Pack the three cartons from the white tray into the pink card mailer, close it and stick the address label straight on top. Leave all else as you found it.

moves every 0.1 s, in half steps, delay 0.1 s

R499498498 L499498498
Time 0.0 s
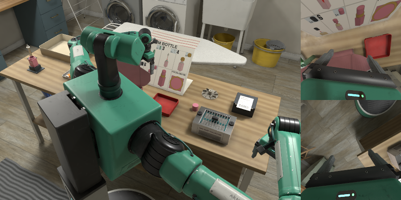C541 R614716395500600499438500578110e587673307 L491719572500600501563501422110e400675561

L500470500
L501428506
L512402509
L527400510
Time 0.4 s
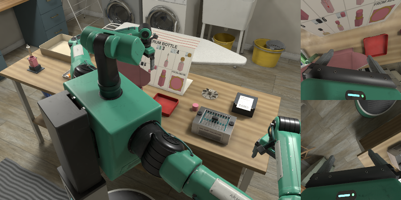C541 R614716395500600499438500578110e587673307 L491709574500600501563501422110e401674561

L548412511e574480519
L571428514e586466519
L585442515e589446517
Re502508503 L588448516e588434511
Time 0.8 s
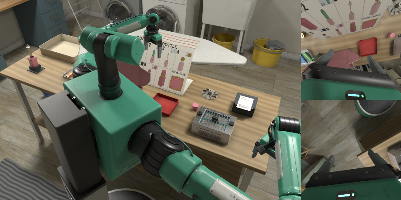C541 R614716395500600499438501578110e587673307 L504692576500600500563500422110e415669565

L588448516e585436503
L583452514e587444498
L566464510e566454494
L543476507e550468494
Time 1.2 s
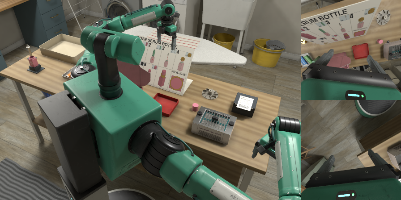C541 R614716394500600499438500578110e587674307 L523682580499600500563500422110e434655566

L521486504e530484496
L505494501
hold
hold
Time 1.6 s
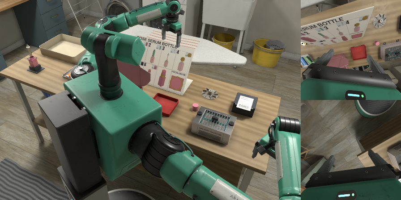C541 R614716394500600499438500578110e587674307 L527679581500600500563500423110e440651565

hold
L497500499
hold
L495498499
L495498499
hold
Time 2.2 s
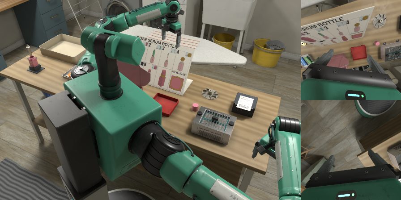C541 R614716394500600499438500578110e587674307 L527679581500600500563500423110e440651565

hold
B499501501
B496505504
B489511511
B481519519
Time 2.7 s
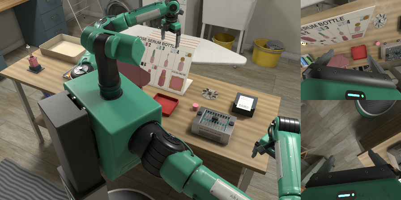C541 R614716395499600499437500578110e586674308 L526679581499600500564501423110e438651565

L488498503499500498500 B473526527
B466533532
B461538537
B457542542
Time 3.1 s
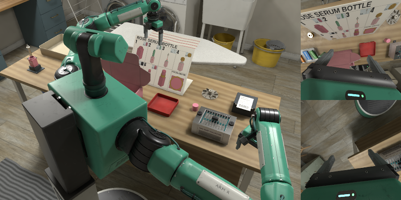C541 R599716409500600499432500573110e578674319 L497679587500600500569500428110e410651565

B453544546
B451545547
B451546547
B453545546
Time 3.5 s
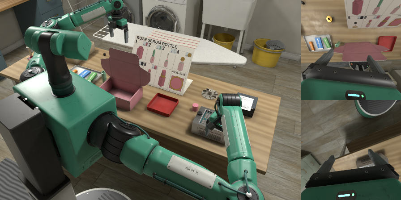C541 R570716429500600499422500563110e561674337 L445679593500600500578500438110e363651559

B455543544
B459539541
B464535536
B470529530
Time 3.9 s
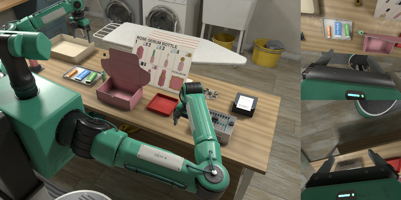C541 R538716446500600499415501552110e543674354 L393679591500600500586500449110e316651546

B477523523
B484516516
B492508508
hold
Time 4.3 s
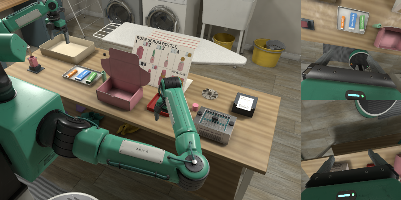C541 R520716453500600499411501546110e531674362 L364679587500600500589500455110e292651537

hold
hold
hold
hold
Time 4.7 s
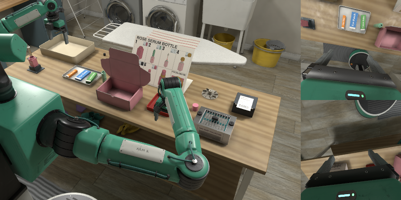C541 R521717453500600499411500546110e531674362 L364680587500600500589500455110e291651537

hold
hold
hold
hold
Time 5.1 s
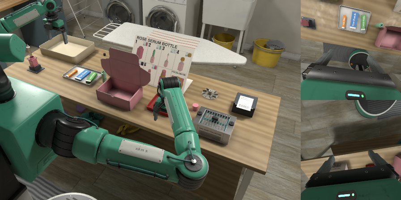C541 R520716453500600499411500546110e531674362 L363679587500600500589500455110e290651536

hold
R497502499 L496502498
R499512498e500518504 L497514499e505516501
R499528498e500534504 L499528498e505532501
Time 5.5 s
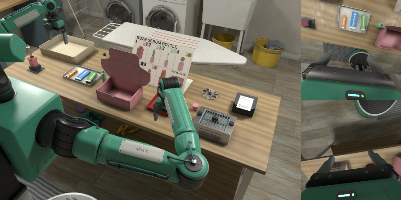C541 R520717453500600499411500546110e531674362 L363680587500600500589500455110e290651537

R499540498e500544504 L499540498e505542501
R499550498e500546504 L499548498e503546501
R499552498e499548503 L499552498e503550501
R497540499e500546504 L499542498e504544502
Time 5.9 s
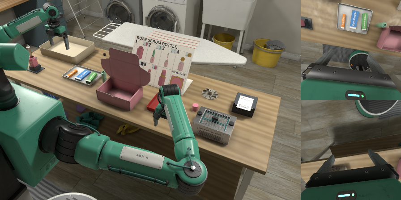C541 R520727453500600499411501546110e531682362 L364690587500600500589500455110e290659537

R497532499e500538504 L497532499e505534501
R498534497e500538504 L496532498e503536501
R499532498e500538504 L498534497e504536500
R497536499e501542506 L499536498e505538501
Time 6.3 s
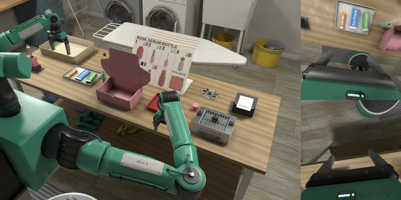C541 R520735453500600499411500546110e531691361 L363698587500600500589500455110e290668537

R499538498e500544504 L500536500e505542501
R499538498e500542504 L499538498e505540501
R499536498e500544504 L499538498e505542501
R499530498e501544506 L496530498e505538501
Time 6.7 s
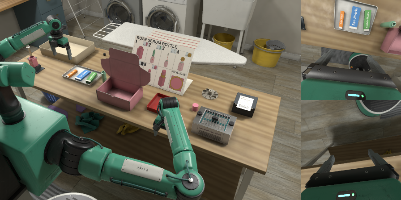C541 R520744453500600499411500546110e531699361 L364707587500600500589500455110e290676537

R497518499e501534506 L499518498e505526501
R499504498 L499504498
hold
hold
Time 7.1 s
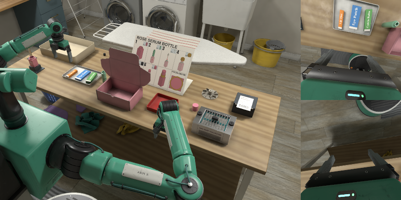C541 R520747453500600499411500546110e531705362 L364710587500600500589500455110e291682537

hold
hold
L526528517500494500460
L554556533500488500460
L566568542500486500460
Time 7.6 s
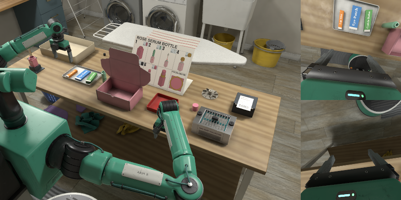C541 R520747453500600499411500546110e531705362 L365712588500600500590500457104e293683537

L566566542502484499469
L565564540502484499500
L564564539502484499500
L563568540502486499500e584522509
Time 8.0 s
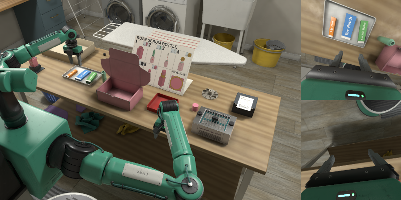C541 R520747453500600499411500546110e531705362 L380727598500600500595500467052e308688542

L560568539502488499500
L549564532502492499500
L534558522
L519542512
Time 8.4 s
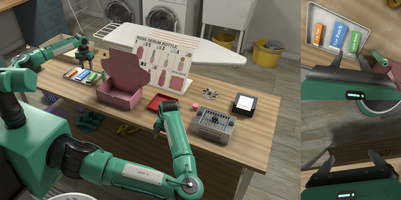C541 R520747453500600499411500546110e531705362 L393742606500600500597500476052e325693543

L511524507
L504510502
R497498499
hold
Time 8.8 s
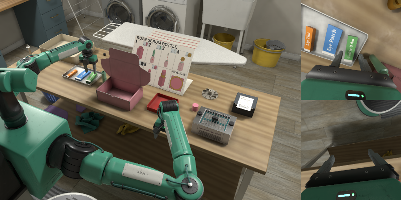C541 R520747453500600499411500546110e531705362 L396749608500600500597500476052e330696542

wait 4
L497496499
hold
hold
hold
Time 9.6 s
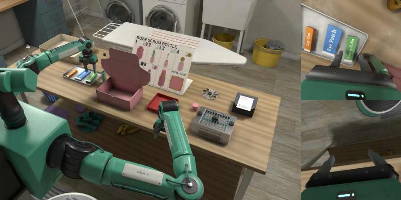C541 R520747453500600499411500546110e531705362 L396748608500600500597500476052e330696542

L494526510
L492554518500502500500
L494560513
L495546503
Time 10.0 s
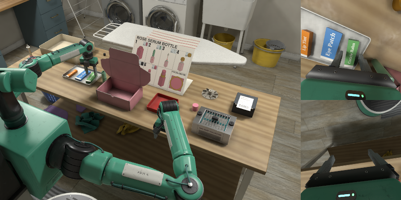C541 R520747453500600499411500546110e531705362 L396756611500600500597500475052e332699542

L496524498
hold
hold
L499498498500500500480
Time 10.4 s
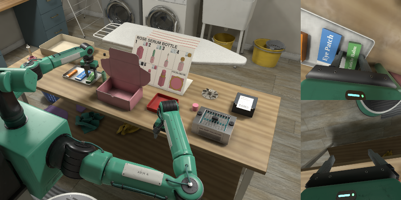C541 R520747453500600499411500546110e531705362 L395761611500600500597500475052e333702542

hold
hold
hold
L496490498
L497454495e498474501
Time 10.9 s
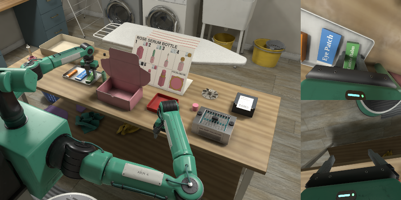C541 R520747453500600499411500546110e531705362 L395761611500600500597500475035e333702542

L498416485500502500500e490454503
L500410456500510500500
L501428427499516498500
L501446411499520498500
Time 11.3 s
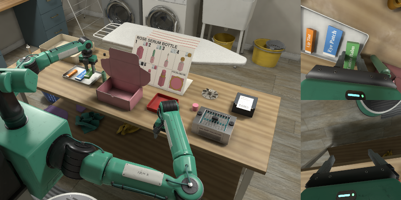C541 R520747453500600499411500546110e531706362 L396747607500600501596500472035e328695543

L506452404498520501500
L523462405498518501500
L546470413497514499500e509488499
L570484426497508499500e548490502
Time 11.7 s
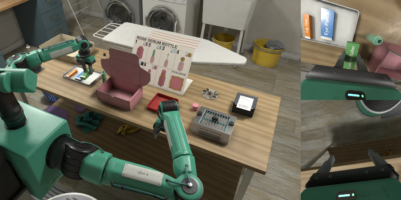C541 R520747453500600499411500546110e531706362 L398737588500600501591500459035e318692543

L587496442e572496500
Re501498506 L594502451
L595502456
L594500454
